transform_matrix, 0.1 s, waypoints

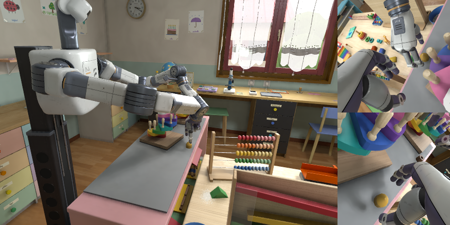R 591 34 866, -1 0 -100, -8 100 0, 67, tips 15 6 124, 24 88 126, 6 88 126, -10 41 66, -21 39 60. L 581 159 972, -1 0 -100, -64 77 0, 38, tips 15 -20 125, 24 -73 125, 6 -73 125, -10 -40 66, -21 -39 59. Base. Camera 513 -939 1322, -3 95 -32, 100 3 1
right matrix: -0.997 -0.080 -0.006 0.591 -0.080 0.997 0.000 0.034 0.006 0.000 -1.000 0.866; gripper: 0.067; thumb: 0.015 0.006 0.124; index: 0.024 0.088 0.126; middle: 0.006 0.088 0.126; ring: -0.010 0.041 0.066; little: -0.021 0.039 0.060
left matrix: -0.766 -0.643 -0.006 0.581 -0.643 0.766 -0.002 0.159 0.006 0.002 -1.000 0.972; gripper: 0.038; thumb: 0.015 -0.020 0.125; index: 0.024 -0.073 0.125; middle: 0.006 -0.073 0.125; ring: -0.010 -0.040 0.066; little: -0.021 -0.039 0.059
base: 0.000 0.000 0.000

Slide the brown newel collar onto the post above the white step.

right matrix: -0.997 -0.080 -0.006 0.591 -0.080 0.997 0.000 0.034 0.006 0.000 -1.000 0.867; gripper: 0.068; index: 0.024 0.089 0.126; middle: 0.006 0.087 0.126; little: -0.021 0.039 0.059
left matrix: -0.161 -0.987 0.000 0.653 -0.987 0.161 -0.004 0.261 0.004 -0.001 -1.000 0.878; ring: -0.010 -0.040 0.065; little: -0.021 -0.040 0.058
